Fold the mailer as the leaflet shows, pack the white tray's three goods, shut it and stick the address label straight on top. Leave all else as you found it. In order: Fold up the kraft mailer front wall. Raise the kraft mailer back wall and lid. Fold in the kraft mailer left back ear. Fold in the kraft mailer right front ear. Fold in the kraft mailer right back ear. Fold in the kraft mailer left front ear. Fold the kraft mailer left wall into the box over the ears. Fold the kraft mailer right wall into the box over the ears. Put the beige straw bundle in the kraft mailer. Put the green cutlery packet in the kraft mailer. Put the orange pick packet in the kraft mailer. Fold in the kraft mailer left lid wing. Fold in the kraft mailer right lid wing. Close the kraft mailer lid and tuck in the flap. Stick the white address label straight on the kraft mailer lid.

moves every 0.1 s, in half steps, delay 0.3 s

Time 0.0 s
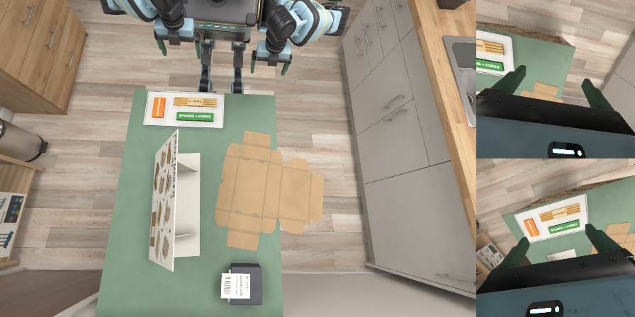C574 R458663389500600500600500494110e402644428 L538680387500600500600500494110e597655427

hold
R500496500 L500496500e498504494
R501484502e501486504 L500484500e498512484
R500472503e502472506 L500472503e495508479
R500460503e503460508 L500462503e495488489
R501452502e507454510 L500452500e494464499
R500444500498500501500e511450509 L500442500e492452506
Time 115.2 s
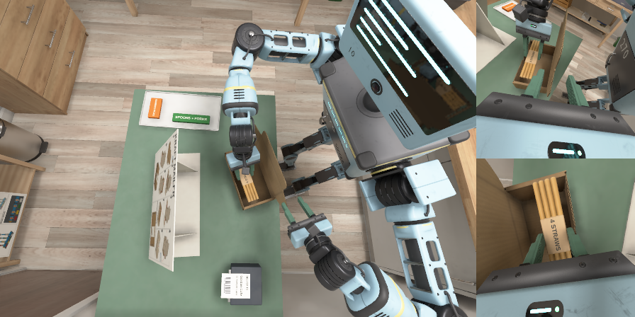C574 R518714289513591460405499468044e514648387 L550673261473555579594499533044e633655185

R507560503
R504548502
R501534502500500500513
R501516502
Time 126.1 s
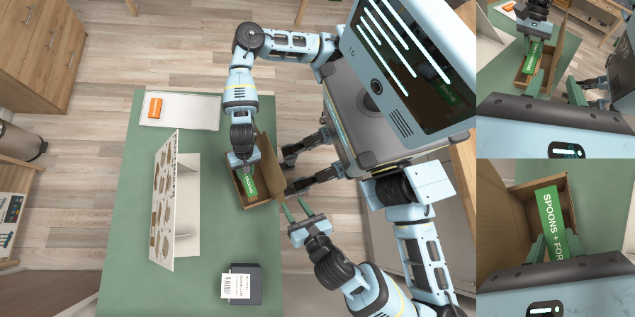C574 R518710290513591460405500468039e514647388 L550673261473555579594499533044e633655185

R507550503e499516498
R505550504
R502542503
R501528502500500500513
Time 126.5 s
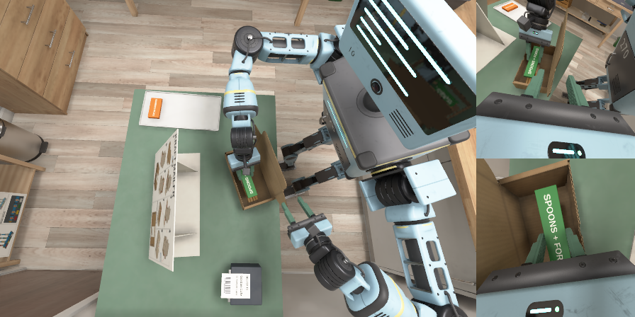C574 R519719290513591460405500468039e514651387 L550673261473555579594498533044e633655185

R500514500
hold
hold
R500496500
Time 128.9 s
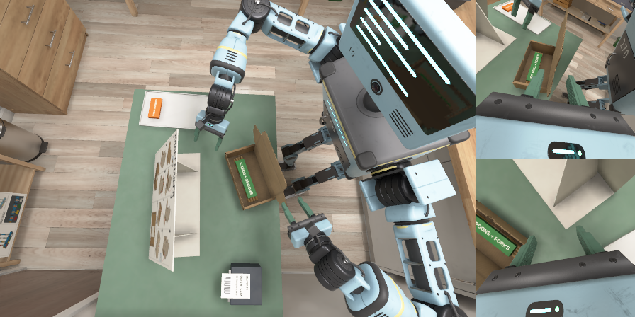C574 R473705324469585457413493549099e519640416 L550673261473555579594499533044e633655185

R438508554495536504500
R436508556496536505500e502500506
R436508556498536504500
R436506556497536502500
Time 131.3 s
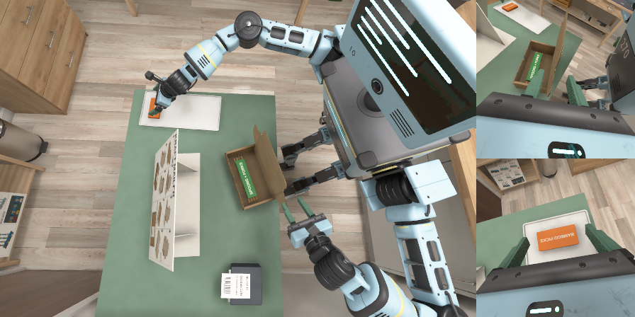C574 R416720372432573505507500600107e516655409 L550673261473555579594499533044e633654185

R498528501500500500497
R500518500
R501518502502500499497
hold
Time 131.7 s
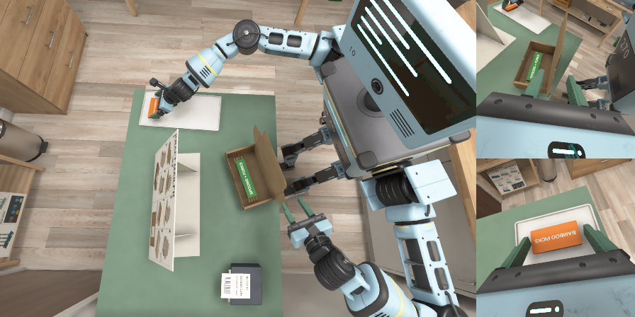C574 R415727372429570505508501600101e515660407 L550673261473555579594499533044e633654185

R502516503505500496497
hold
R503516500505500496497
hold
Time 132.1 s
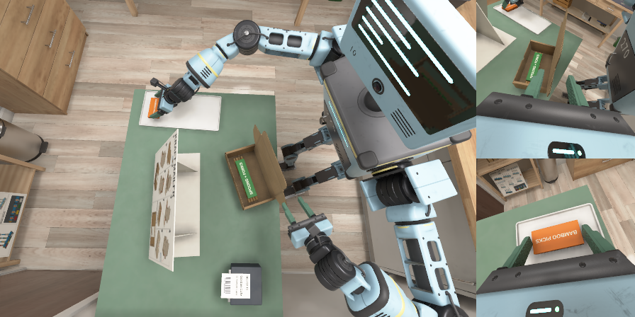C574 R415727372428570505509502600095e515661407 L550673261473555579594499533044e633654185

R502516499505500496497
hold
R502516499504498495497
hold
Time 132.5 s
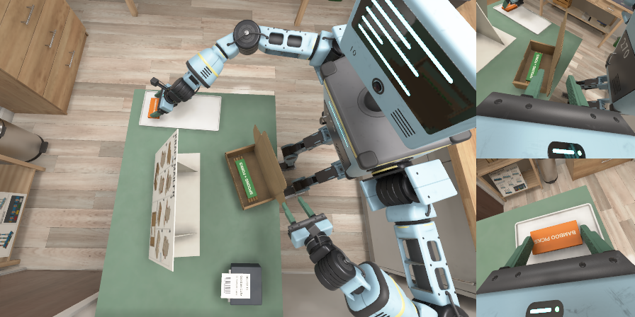C574 R415727373428569505509502600090e515661407 L550673261473555579594499533044e633654185

R502516499505500496497
hold
R503516498505498496497
hold
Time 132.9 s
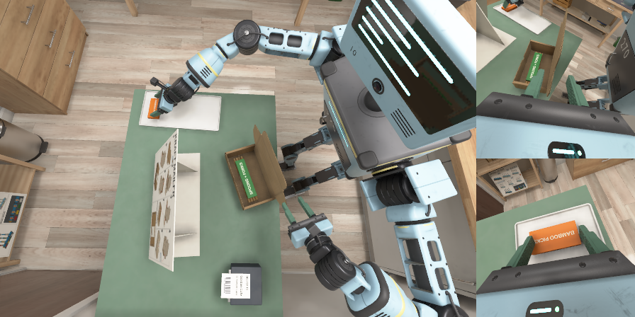C574 R415727373428570505509502600085e515661407 L550673261473555579594499533044e633654185

R503516498505498496497
hold
R502516499505500496497
hold
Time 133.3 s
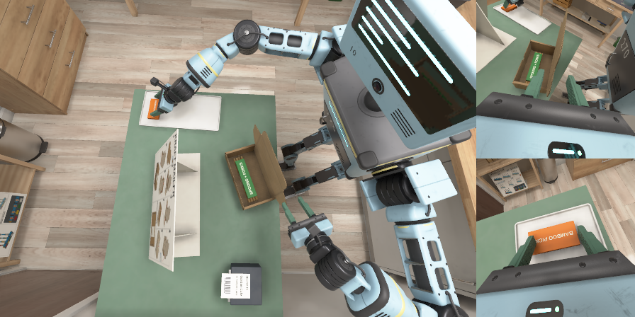C574 R415727373428569505509502600080e516661408 L550673261473555579594499533044e633654185

R502516499505500494497
hold
R502516496505498496497
hold
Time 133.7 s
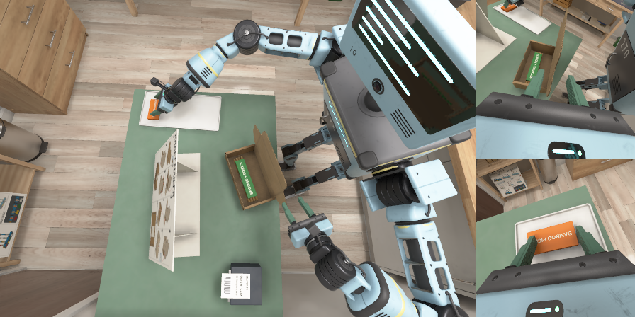C574 R415727373429570505509502600075e515661407 L550673261473555579594499533044e633654185

R503516498505498496497
hold
R503516498504500495497
hold
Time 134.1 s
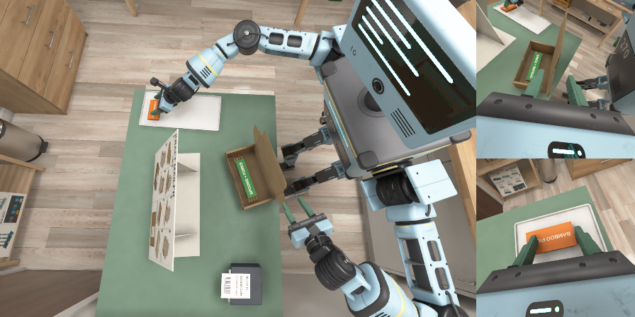C574 R415727373429570505509502600070e515661407 L550673261473555579594499533044e633654185

R502516496503498498497
R502516496503498498500
R502516496502498496497
hold
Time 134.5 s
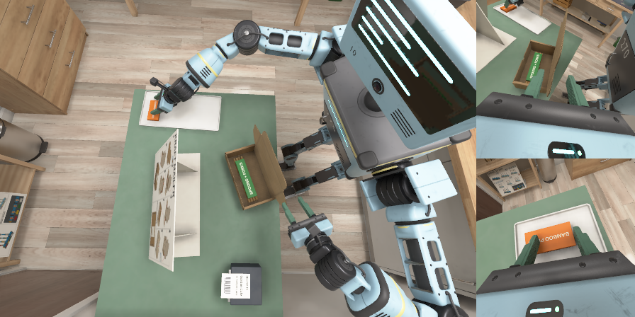C574 R415727373428570505509501600065e515661407 L550673261473555579594499533044e633654185

R502516496505500496497
hold
R502518496502498496497
hold
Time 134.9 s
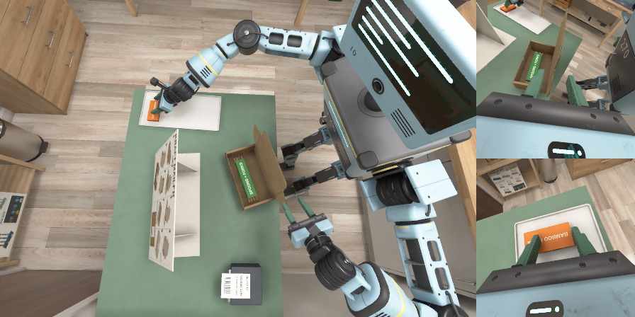C574 R415727373429570506509501600060e515661407 L550673261473555579594499533044e633654185

R503518498502498496497
hold
R502516496502500496497
hold
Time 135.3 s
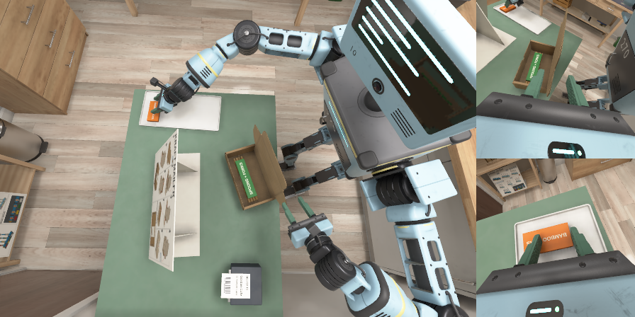C574 R415727373428570505509501600055e515661407 L550673261473555579594499533044e633654185

R502516496502498496497
hold
R502516496502498496497
hold
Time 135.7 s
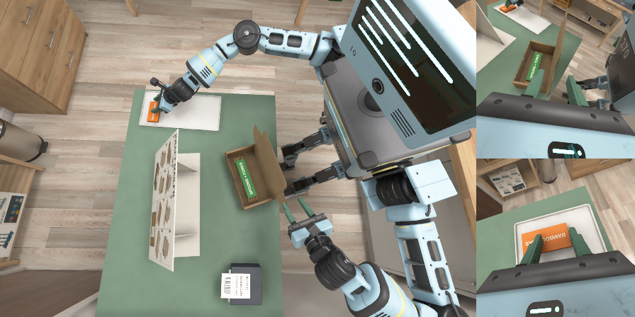C574 R415727373429570506509501600050e515661407 L550673261473555579594499533044e633654185

R502516496502500496497
hold
R502516496502498496497
hold
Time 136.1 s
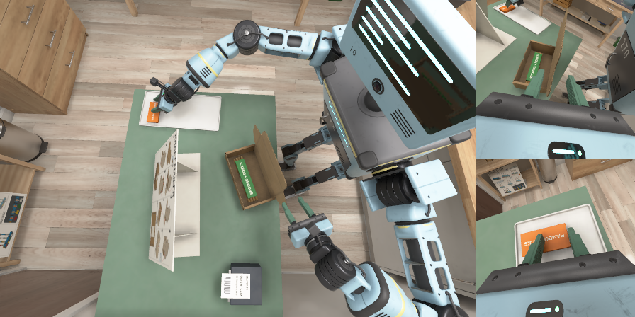C574 R415727373429570506509501600044e515661407 L550673261473555579594499533044e633654185

R503518498502498496497
hold
R502518496502500496497
hold
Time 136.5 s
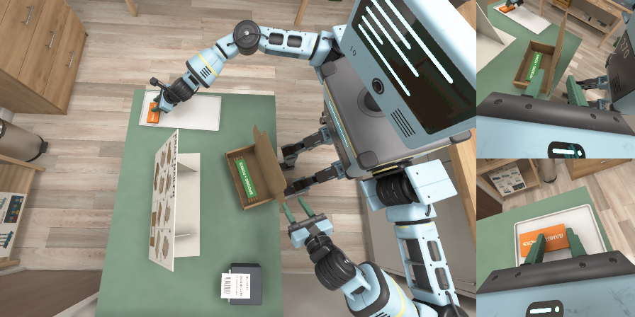C574 R415727373429570506509501600039e515661407 L550673261473555579594499533044e633654185

R504514495502498496497
R509502496
R518488494500500497497e502476513
R544486493
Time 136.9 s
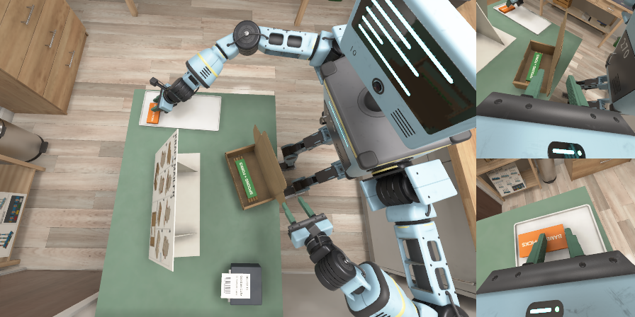C574 R415727373429570506509500600034e515661407 L550673261473555579594499533044e633654185

R573492495502500499497
R585498495
R586500493500500500497
R585500491e516482540
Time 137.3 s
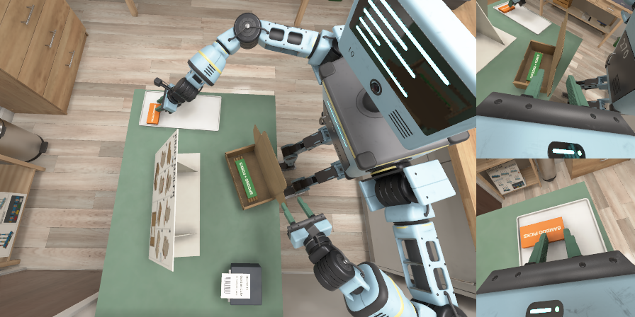C574 R425725371430571506509500600028e517655414 L550673261473555579594499533044e633655185

R582504490499500498497
R560516494499500491500
R533528498500500483497
R513522501498500477500
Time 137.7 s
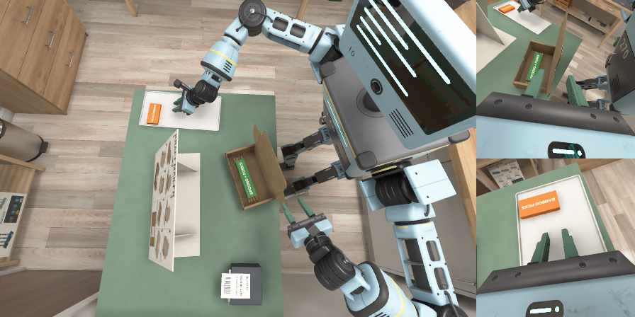C574 R443725370429570506509500600022e521652424 L550673261473555579594499533044e633655185

R503512500497500472497
R500504500497500472500
R502502499497500472497
R500502500497500472500
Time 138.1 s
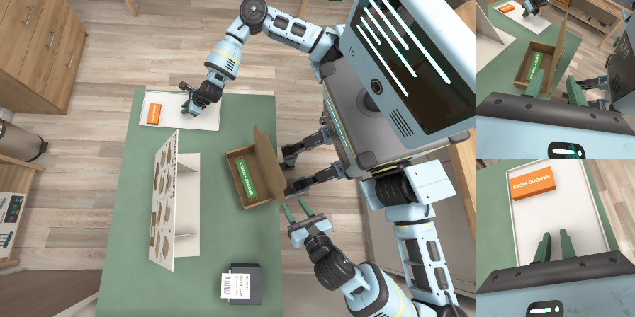C574 R448729370442581505509500600016e521652424 L550673261473555579594499533044e633655185

R500504500499500471497
R500506500497500468500
R500506500495500466497
R500504500498500467500
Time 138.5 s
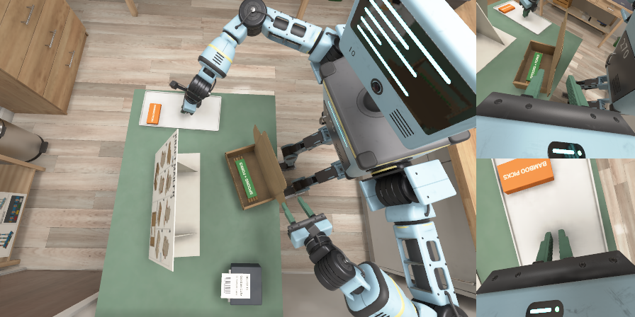C574 R448729370460592504509499600010e519651420 L550673261473555579594499533044e633655185

R500504500498500467497
R500504500497500465500
R504500502497500468500
R514476502499496481500
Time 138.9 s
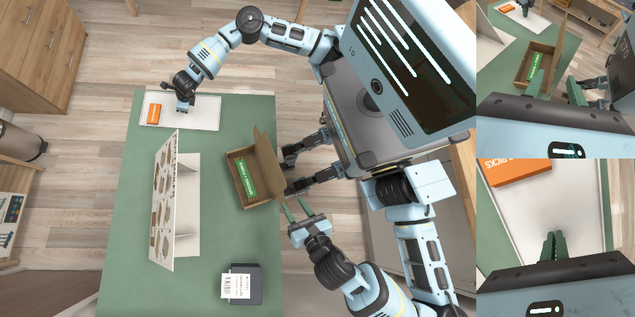C574 R448730370485599502509500600000e516655412 L550673261473555579594499533044e633655185

R523452505501494494500
R536438496500490500500e511452539
R548440478500488500500e513452535
R554450456500488500500e510458520
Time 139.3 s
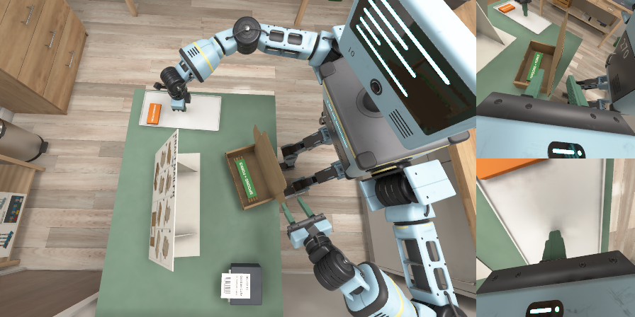C574 R450725370500600500506500600000e516655408 L550673261473555579594499533044e633655185

R558464436500490500500
R557476422499490498500
R559482414499490498500
R561484410500490500500
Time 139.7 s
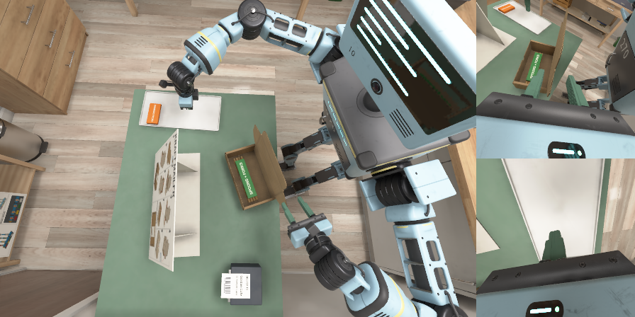C574 R462714361499600500497500600000e518645413 L550673261473555579594498533044e633655185

R559484411500490500500
R559486411499490498500
R562488411499490498500e495482449
R563492413500490500500
